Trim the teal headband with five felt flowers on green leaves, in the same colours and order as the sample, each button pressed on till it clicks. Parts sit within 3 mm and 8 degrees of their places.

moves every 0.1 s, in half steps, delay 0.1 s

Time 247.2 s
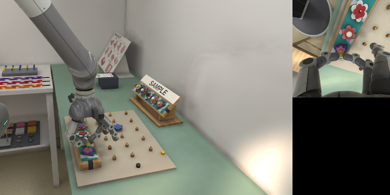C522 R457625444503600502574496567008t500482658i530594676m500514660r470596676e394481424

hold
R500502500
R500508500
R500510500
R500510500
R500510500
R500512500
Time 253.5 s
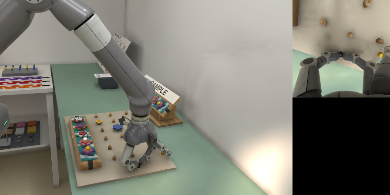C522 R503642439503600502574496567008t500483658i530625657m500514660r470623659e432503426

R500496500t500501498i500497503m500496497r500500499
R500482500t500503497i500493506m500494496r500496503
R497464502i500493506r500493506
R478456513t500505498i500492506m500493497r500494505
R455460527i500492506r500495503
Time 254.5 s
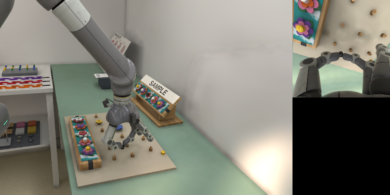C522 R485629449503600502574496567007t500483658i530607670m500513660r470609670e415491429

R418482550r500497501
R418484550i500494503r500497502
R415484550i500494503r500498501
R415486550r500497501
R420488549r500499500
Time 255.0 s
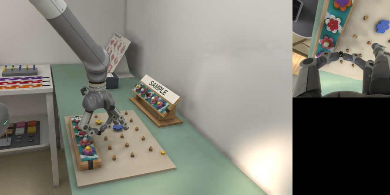C522 R462624463504600502574496567007t500483658i530598675m500513660r470602674e399484431

R434496542r500498501
R452502529r500496502
R474508516
R493510505
R500508500
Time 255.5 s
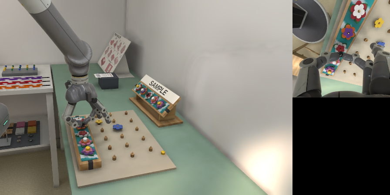C522 R446624473503600502574496567007t500483658i530595676m500513660r470597676e391481432

R500504500
hold
hold
hold
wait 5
R500502500
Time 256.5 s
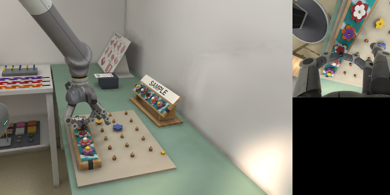C522 R446625473503600502574496567007t500483658i530595676m500513660r470596676e392481432

R500506500
R500510500
R499512498
R499512498
R500510500
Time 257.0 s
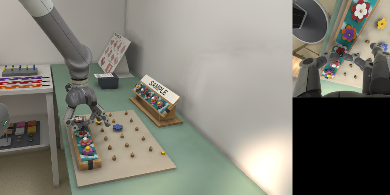C522 R446627473503600502574496568007t500483658i530595676m500513660r470596676e393482433

R500510500
R500512500
R500512500
R500510500
R500510500
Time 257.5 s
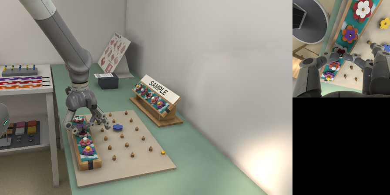C522 R446630473503600502574496567007t500483658i530595676m500513660r470596676e395483434

hold
R500504500
R500500500
R500496500
hold
R500496500
hold
hold
R500500500
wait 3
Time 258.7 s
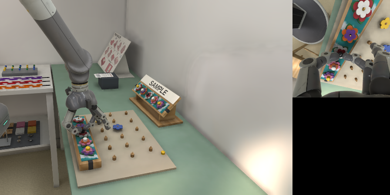C522 R446630473503600502574496567007t500483658i530595676m500513660r470595676e396483435

Rt500504498m500494497r500499500
R500498500t500501499m500498499
R500496500t500499500m500501500r500501500
Rt500498500m500502500r500501500
Rt500496500m500504500
Rt500495500m500505500
Ri500514492m500505500r500513492
Ri500519489r500520487
Ri500520488r500520487
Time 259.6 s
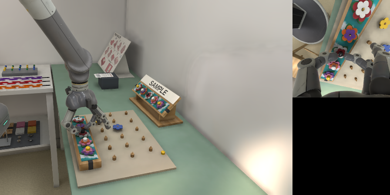C522 R446630473503600502574496567016t500478658i530597675m500518661r470599675e395483434

Ri500517488r500515490
Ri500512491r500510493
Rr500506495
Ri500504497
Rr500502498
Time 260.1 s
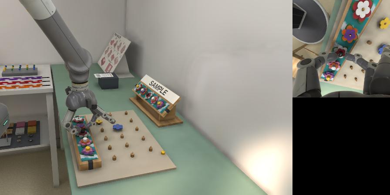C522 R446630473503600502574496567019t500477658i530624658m500520661r470622659e395483434

Rr500504497
R500498500i500501499
R504488499r500502498
R512480496i500502498r500501499
R534484493
R562492491
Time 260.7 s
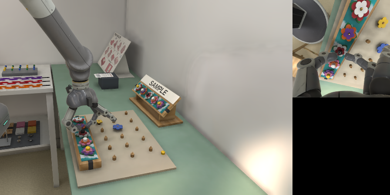C522 R447628472503600502574496567019t500477658i530623659m500520661r470625657e394482433

R584496487
R595498485i500503497
R599500484
R601502483
R601504483
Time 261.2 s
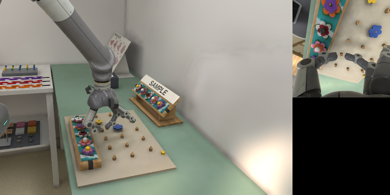C522 R469626469502600502574497568019t500477658i530623659m500520661r470625657e406488434

R599504484
R599504484
R599504484
R599506484
R600508486
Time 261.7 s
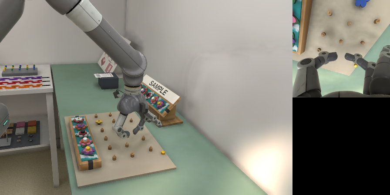C522 R497627465502600502574497567019t500477658i530622659m500520661r470625657e423498435

R600510486
R595510485
R577512488
R556514490
R529514496
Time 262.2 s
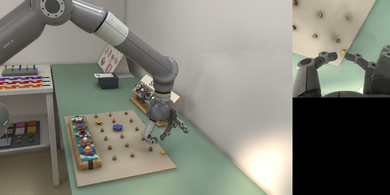C522 R523630461502600502574497567019t500477658i530622659m500520661r470625657e439513435

R509512499
R498506501
R498502501
hold
hold
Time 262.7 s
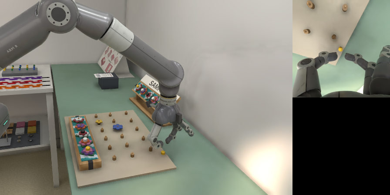C522 R527633461503600502574496567019t500477658i530622659m500520661r470625657e441517435

hold
R500520500
R500540500
R500540500
R500528500t500504500i500502498m500495500
R499516498t500505500m500494500
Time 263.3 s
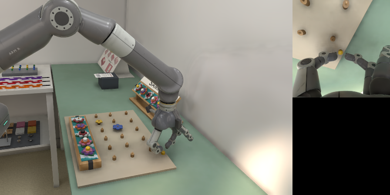C522 R527639461502600502574497567019t500477658i530622659m500520661r470625657e443519435

R500510500t500505500
Rt500504500m500494499
R500500500t500504500m500494500
Rt500499499m500499499
Rt500501498i500502498m500496497r500498502
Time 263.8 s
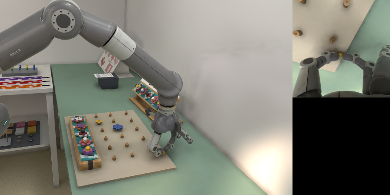C522 R527642461503600502574496567008t500482659i530621660m500514661r470625657e444521436

R500498500t500503497i500499501m500494495r500493506
R500478500t500504497i500494505m500493496
R494458502i500492506r500492506
R469456512t500505497i500491506m500492496r500492506
R441466527i500493505r500492506
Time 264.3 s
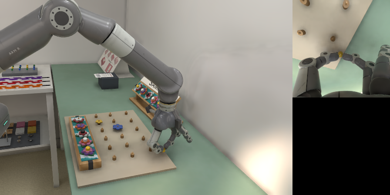C522 R526637461503600502574496567008t500481658i530616664m500513660r470618663e442518435

R417474539i500492505r500492505
R405478545i500492505r500492505
R400482546r500492505
R401484543i500495503r500492505
R401486543i500496502r500492504
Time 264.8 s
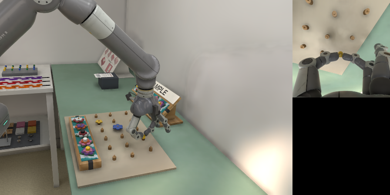C522 R504630471504600503574496567008t500481658i530604672m500513660r470606671e428503438

R400486546
R400486546
R400486546i500497501m500493497r500496502
R400486546
R400488546i500497501r500497501
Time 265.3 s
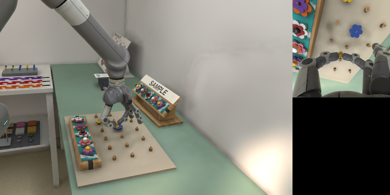C522 R476626483504600503574496567008t500481658i530599674m500513660r470597675e411492441

R399490544i500497501
R399490544
R400490546
R403492543
R419498538
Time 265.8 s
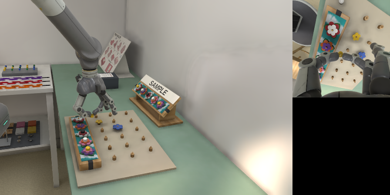C522 R448623495503600502574496567008t500481658i530595676m500513660r470594676e397486442

R441502527
R469508515
R491512504
R500510500
hold
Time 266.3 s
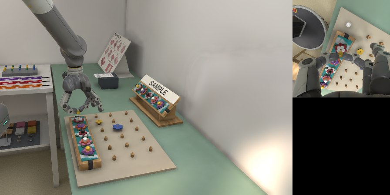C522 R435624501503600502574496567008t500481658i530595676m500513660r470594676e392485444

hold
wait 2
R500502500
R500508500
R501512502
R501512502
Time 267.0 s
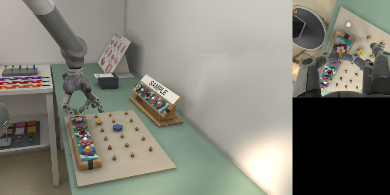C522 R435626501503600502574496567008t500481658i530595676m500513660r470594676e393485445

R500510500
R500510500
R500510500
R500510500
R500512500
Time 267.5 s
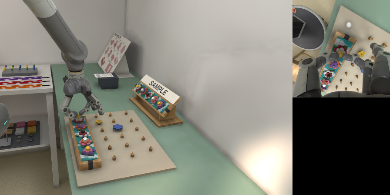C522 R435629502503600502574496567008t500481658i530595676m500513660r470594676e394486447

R500512500
R500510500
hold
R500502500
R500500500
R500496500
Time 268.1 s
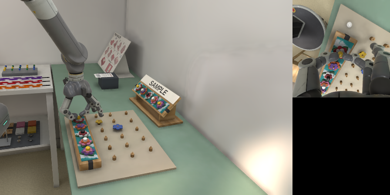C522 R435631502503600502574496567008t500481657i530595676m500513660r470594676e395487447

hold
Rt500506498m500492496
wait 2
Rt500503498m500495497
Rt500500499m500499499
Rt500498500m500501500
Rt500497500m500503500
R500498500t500496500m500505500
Ri500512494m500507500r500513494
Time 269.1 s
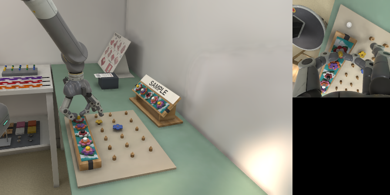C522 R435630502503600502574496567011t500480658i530595676m500515661r470594676e395487447

Ri500520489r500517491
Ri500520488r500517490
Ri500516489r500516489
Ri500511491m500500499r500514490
Ri500508493r500511492
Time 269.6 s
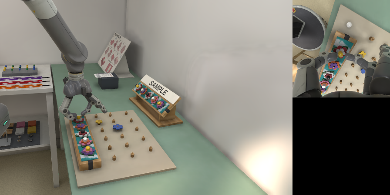C522 R435630502503600502574496567020t500477658i530618663m500521661r470616664e395487447

Ri500505496
Rt500501500r500502498
Rr500502498
hold
R498494501r500503497
R497484502
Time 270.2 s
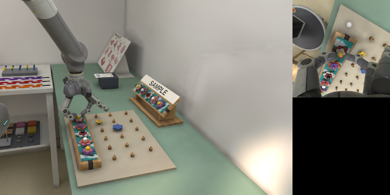C522 R435630502503600502574496567019t500478658i530625657m500520660r470622659e395487447

R493480515
R484486536
R473498556
R465510571
R466518570
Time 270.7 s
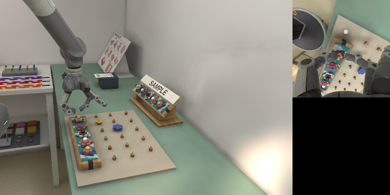C522 R432627509503600502574496567019t500478658i530625657m500520660r470622659e393487449

R474524553
R483522532
R492516513
R500510503r500504496
R502506499
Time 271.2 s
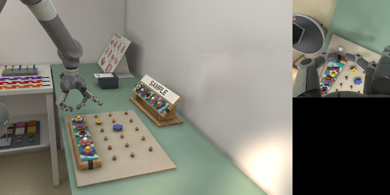C522 R425632521503600502574497567019t500478658i530625657m500520660r470622659e394491458

hold
hold
hold
hold
R500520500
R500538500
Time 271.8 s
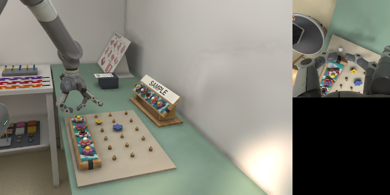C522 R425633521503600502574496567019t500478658i530625657m500520660r470622659e395492459

R500540500
R500528500t500504500m500496500r500502498
R499516498t500505500m500495500
R500508500
Rt500504500m500495500r500503497
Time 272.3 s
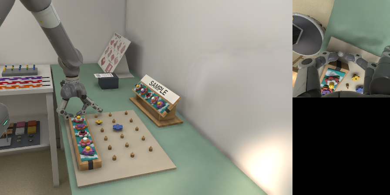C522 R425641521503600502574497567014t500480658i530625657m500517660r470621660e397495463

R502500499t500503500m500495500
Rt500503500m500495500
Rt500500499m500498499
R500498500t500502498i500498502m500495497r500502498
R500484500t500503497i500494505m500494496r500498502
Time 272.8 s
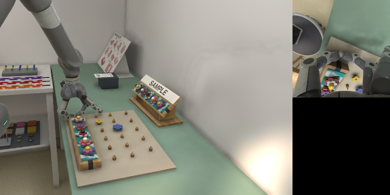C522 R425642521503600502574496567007t500483659i530625657m500514661r470620661e398495463

R500466497t500504497i500491508m500493496r500495504
R506452484t500506497i500492507m500492496r500493505
R513446469i500492506r500493505
R522452451i500492505r500492505
R529462433r500492505
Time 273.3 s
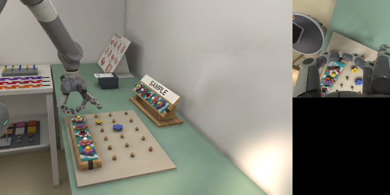C522 R427632518503600503574496567007t500483658i530614666m500513660r470613667e395490456

R534470423i500499501r500492505
R534474420r500492504
R534480420
R535484421r500495502
R528494436r500494503
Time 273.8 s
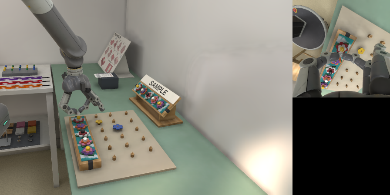C522 R436624498503600503574496567007t500483658i530606671m500513660r470601674e392484441

R519504455
R511510478
R504510492
R499508498
hold
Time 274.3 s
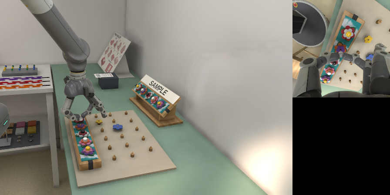C522 R441624487503600503574496567007t500483658i530607671m500513660r470595676e392483437

R500500500
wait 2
R500502500
R500506500
R500508500
R500510500
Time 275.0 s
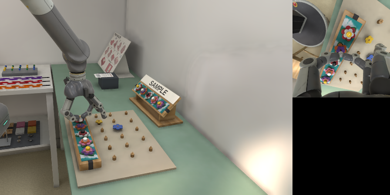C522 R441625487503600502574496567007t500483658i530607671m500513660r470595676e392483438

R498510501
R500512500
R500512500
R499510498
R499510498
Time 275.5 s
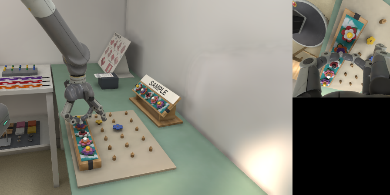C522 R441628487503600502574496567007t500483658i530607671m500513660r470595676e394484439

R500512500
R501512502
R501510502
R500506500
R500502500
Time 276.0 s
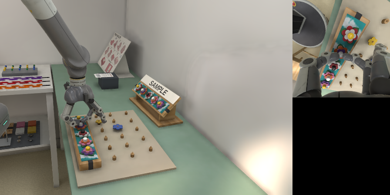C522 R440631487503600502574496567007t500483658i530607671m500514660r470595676e396485441

R500500500
R500498500
R500496500
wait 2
Rt500503498i500501500m500494497
Rt500501499m500499499
Rt500499500m500501500
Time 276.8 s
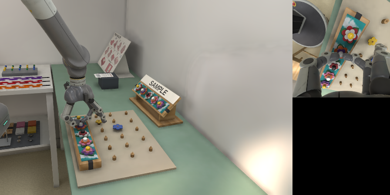C522 R440630487503600502574496567007t500483658i530607671m500514661r470595676e395484440

Rt500497500m500503500
Rt500496500i500499501m500504500
Rt500494500i500501500m500506499r500504498
Rt500496500i500509494r500516491
R500500500i500508494r500519489
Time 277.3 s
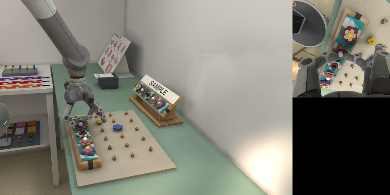C522 R440630487503600502574496567016t500479658i530608670m500518660r470597676e395484440

Ri500514489m500501500r500519488
Rr500515489
Rr500511492
Rr500507494
Ri500505496
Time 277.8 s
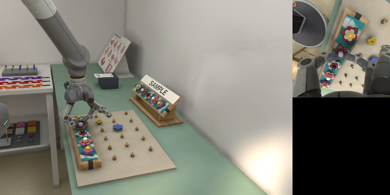C522 R440630487503600502574496567019t500477658i530620661m500520660r470622659e395484440

hold
Rr500501499
R500496500t500501500
R500482500
R500464500t500494500m500506500
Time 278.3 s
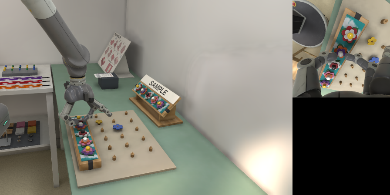C522 R440629487503600502574496567019t500477658i530624657m500520660r470624657e395484440

R500444497t500486501m500514500
R503426490t500485501m500515501
R510410476
R515402462
R522402451
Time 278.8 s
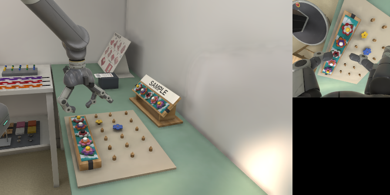C522 R442610484503600503574496568048t500464659i530625657m500535661r470624657e385479431

R524412447m500500501
R522432451
R517452461
R510474476
R506486488
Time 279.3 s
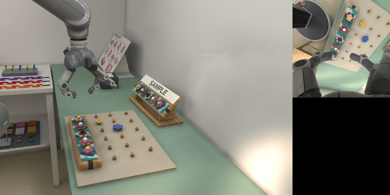C522 R447591471503600503574496567050t500462659i530625657m500535662r470624657e372477421

hold
hold
hold
hold
hold
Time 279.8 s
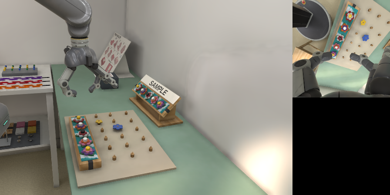C522 R448590471503600502574496567050t500462659i530625657m500535662r470624657e372477420

hold
hold
hold
hold
hold
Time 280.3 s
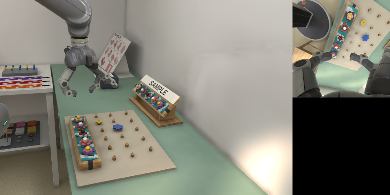C522 R448590471503600502574496567050t500462659i530625657m500535662r470624657e372477420

done
